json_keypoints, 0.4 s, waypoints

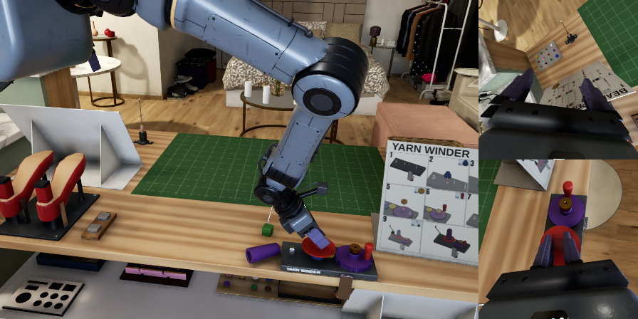R 357 -525 73, 34 -54 -77, -84 -54 1, 23. L 533 335 411, 51 24 -82, -34 -83 -45, 94. Base. Camera -446 -650 661, 83 36 -43, 41 -91 2
{"right": {"points": [316.0, -459.8, 165.0, 375.2, -513.1, 72.8, 339.5, -536.2, 73.0]}, "left": {"points": [471.2, 307.1, 510.0, 513.5, 288.2, 385.5, 552.1, 382.6, 436.5]}, "base": [0.0, 0.0, 0.000]}

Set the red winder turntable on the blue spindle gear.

{"right": {"points": [298.7, -472.5, 162.3, 362.4, -516.0, 69.8, 349.0, -531.0, 69.8]}, "left": {"points": [470.9, 307.1, 509.8, 513.1, 288.3, 385.2, 551.7, 382.6, 436.3]}}
